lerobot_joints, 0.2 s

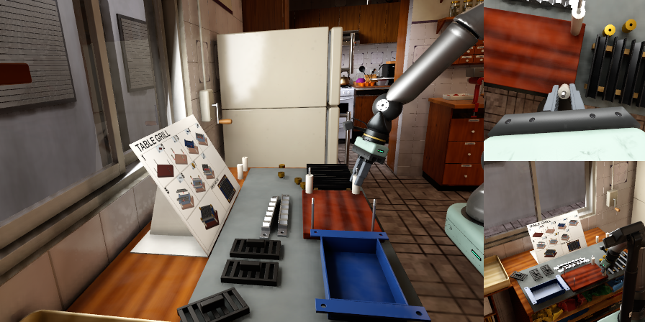R joints 39 -1 24 141 25 25 -51, 396 -54 73, 33 9 -94, 26 -97 0, 20. Torso joints 480. Base. Camera 568 865 410, 17 -94 -29, -98 -17 -5
{"j1.pos": 39.3, "j2.pos": -1.4, "j3.pos": 24.2, "j4.pos": 140.7, "j5.pos": 25.3, "j6.pos": 25.3, "j7.pos": -51.3, "grip.pos": 18, "t1.pos": 480.2, "forward.pos": 0.0, "left.pos": 0.0, "turn_left.pos": 0.0}

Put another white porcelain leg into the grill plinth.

{"j1.pos": 39.2, "j2.pos": -1.4, "j3.pos": 24.3, "j4.pos": 140.9, "j5.pos": 25.3, "j6.pos": 25.0, "j7.pos": -51.2, "grip.pos": 13, "t1.pos": 480.3, "forward.pos": -0.2, "left.pos": 0.0, "turn_left.pos": 0.0}
